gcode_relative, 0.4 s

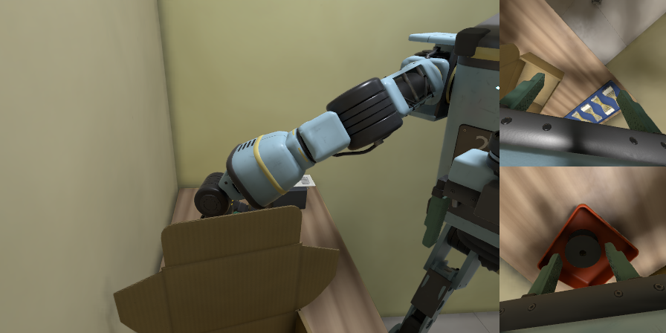R 548 -357 56, 0 0 -100, -59 80 0, 66. L 429 52 336, 0 1 -100, 0 100 1, 110. Camera 813 119 602, -53 -72 -45, -81 59 1

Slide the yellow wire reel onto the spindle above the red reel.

T1 G91 G1 X-29.9 Y-51.3 Z29.0 A-0.1 B-0.3 C-8.0 S75.8
